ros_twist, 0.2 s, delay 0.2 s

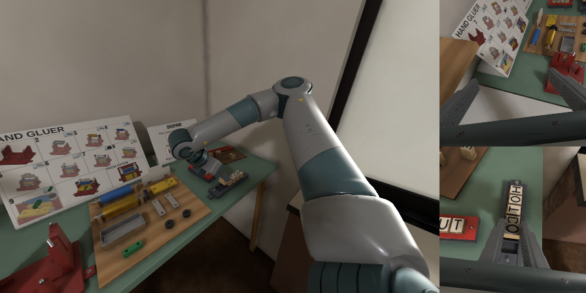R 512 -375 65, 7 -65 -76, -99 -11 0, 27. L 611 372 324, 42 -61 -67, -86 -50 -7, 128. Base. Head -38 25. Camera 127 -55 435, 71 -55 -43, -61 -79 0

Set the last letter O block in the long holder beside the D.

right_twist: {linear: {x: -0.003, y: 0.000, z: -0.004}, angular: {x: 0.00, y: 0.00, z: 0.00}}
right_gripper: {position: 0.000}
left_twist: {linear: {x: 0.000, y: 0.000, z: 0.000}, angular: {x: 0.00, y: 0.00, z: 0.00}}
left_gripper: {position: 0.128}
cmd_vel: {linear: {x: 0.000, y: 0.000}, angular: {z: 0.00}}
head: {pan: 0.00, tilt: 0.00}
